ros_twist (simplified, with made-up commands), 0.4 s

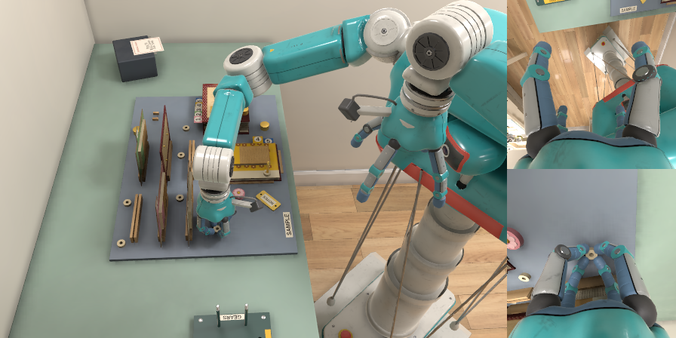R 462 -326 22, 0 0 -100, 99 -14 0, 14, tips 0 -14 124, 14 0 124, 0 14 124, -14 0 124. L 351 -35 397, 0 0 -100, 0 -100 0, 126, tips 0 73 123, 73 0 123, 0 -73 123, -73 0 123. Base. Camera 802 144 883, -45 -48 -75, -75 66 3

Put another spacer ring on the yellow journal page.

right_twist: {linear: {x: 0.002, y: 0.000, z: 0.028}, angular: {x: 0.00, y: 0.00, z: 0.00}}
right_gripper: {position: 0.011}
right_thumb: {thumb_x: 0.000, thumb_y: -0.008, thumb_z: -0.002}
right_index: {index_x: 0.006, index_y: 0.000, index_z: -0.002}
right_middle: {middle_x: 0.000, middle_y: 0.006, middle_z: -0.002}
right_ring: {ring_x: -0.003, ring_y: 0.000, ring_z: -0.002}
left_twist: {linear: {x: 0.000, y: 0.000, z: 0.000}, angular: {x: 0.00, y: 0.00, z: 0.00}}
left_gripper: {position: 0.126}
left_thumb: {thumb_x: 0.000, thumb_y: 0.000, thumb_z: 0.000}
left_index: {index_x: 0.000, index_y: 0.000, index_z: 0.000}
left_middle: {middle_x: 0.000, middle_y: 0.000, middle_z: 0.000}
left_ring: {ring_x: 0.000, ring_y: 0.000, ring_z: 0.000}
cmd_vel: {linear: {x: 0.000, y: 0.000}, angular: {z: 0.000}}
